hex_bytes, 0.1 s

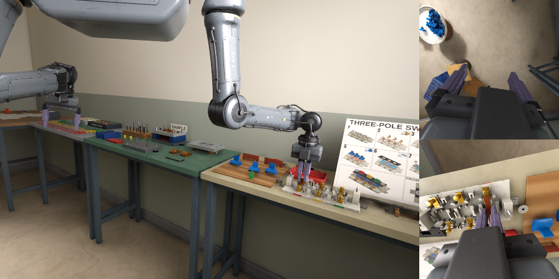R 360 285 759, 0 100 0, -83 0 55, 11. L -591 156 871, -21 97 10, 90 15 41, 94. Base. Camera 334, 1 21 98, 100 -5 0

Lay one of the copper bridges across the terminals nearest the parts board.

7FE7F182F800800800FFC800800800800800800000800800800
